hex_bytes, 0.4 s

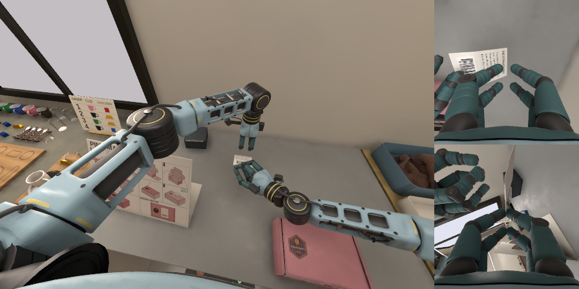R 87 485 308, -57 29 77, -8 91 -40, 0, tips 19 -7 130, 19 6 130, -19 6 130, -19 -6 130. L 117 472 409, 0 100 -1, 19 1 98, 11, tips 18 14 131, 19 -14 131, -19 -14 131, -19 14 131. Base. Camera 1481, 0 75 66, 100 0 0

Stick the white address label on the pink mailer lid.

8048007F6800800800FFF8008008008008008008008008008008008007F67FB7FE800800800E518008008008008008008008008008008008004213797FC
